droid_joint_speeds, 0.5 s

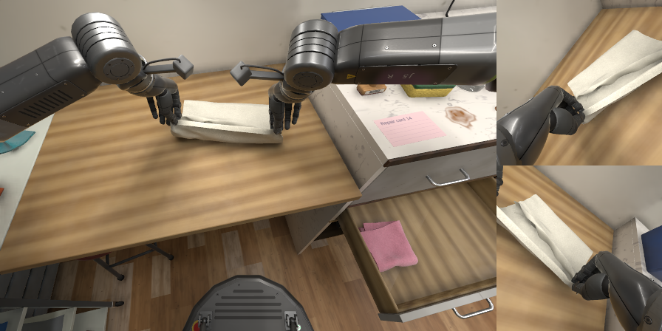R joints 116 30 -107 106 -103 69 -105, 509 -68 879, -18 -1 -98, 98 9 -18, 0, tips 15 40 125, 22 51 126, 4 49 125, -12 47 122, -28 49 110. L joints 89 47 -72 108 65 -87 53, 523 184 882, -18 2 -98, -98 8 18, 0, tips 18 -50 120, 21 -59 127, 4 -47 122, -12 -48 122, -27 -50 109. Torso joints 192. Base. Head 0 48. Camera 145 1 1262, 55 0 -84, 0 -100 0

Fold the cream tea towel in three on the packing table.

[0.00, 0.00, 0.00, 0.00, 0.00, 0.00, 0.00, 1.00, 0.000, 0.000, 0.000, 0.000, 0.000, 0.000, 0.000, 0.000, 0.000, 0.000, 0.000, 0.000, 0.000, 0.000, 0.000, 0.00, 0.00, 0.00, 0.00, 0.00, 0.00, 0.00, 1.00, 0.000, 0.000, 0.000, 0.000, 0.000, 0.000, 0.000, 0.000, 0.000, 0.000, 0.000, 0.000, 0.000, 0.000, 0.000, 0.000, 0.000, 0.000, 0.000, 0.00, 0.00]
